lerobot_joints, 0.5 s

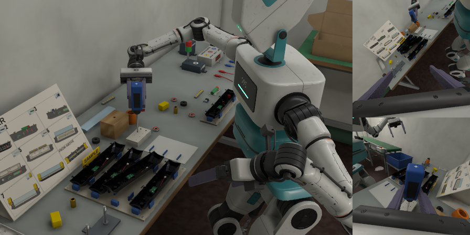R joints 98 73 -116 83 -17 69 -100, 470 -279 157, 10 89 -44, 99 -11 0, 42. L joints -21 68 62 112 119 -97 117, 350 381 288, 41 -62 -67, -91 -24 -34, 128. Torso joints 326. Base. Camera 641 1219 1009, -18 -84 -52, -98 20 3
{"right_j1.pos": 98.3, "right_j2.pos": 73.0, "right_j3.pos": -115.6, "right_j4.pos": 82.9, "right_j5.pos": -17.3, "right_j6.pos": 69.3, "right_j7.pos": -99.7, "right_grip.pos": 33, "left_j1.pos": -21.1, "left_j2.pos": 68.3, "left_j3.pos": 62.4, "left_j4.pos": 112.3, "left_j5.pos": 119.4, "left_j6.pos": -97.4, "left_j7.pos": 117.0, "left_grip.pos": 100, "t1.pos": 326.5, "forward.pos": 0.0, "left.pos": 0.0, "turn_left.pos": 0.0}

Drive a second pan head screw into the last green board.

{"right_j1.pos": 98.7, "right_j2.pos": 73.2, "right_j3.pos": -115.5, "right_j4.pos": 83.4, "right_j5.pos": -17.8, "right_j6.pos": 69.1, "right_j7.pos": -98.8, "right_grip.pos": 25, "left_j1.pos": -21.1, "left_j2.pos": 68.3, "left_j3.pos": 62.5, "left_j4.pos": 112.3, "left_j5.pos": 119.4, "left_j6.pos": -97.5, "left_j7.pos": 117.1, "left_grip.pos": 100, "t1.pos": 326.3, "forward.pos": -0.1, "left.pos": 0.1, "turn_left.pos": 0.0}
